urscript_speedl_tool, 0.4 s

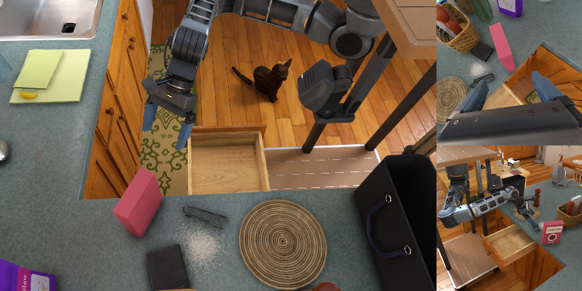R -116 627 412, -30 79 -53, -84 4 54, 94. Camera 1765, 3 85 52, 100 -3 0

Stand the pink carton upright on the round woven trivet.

speedl(in_tool([0.097, -0.026, 0.100, 0.16, 0.23, -0.33]), a=5)
rq_move(0)
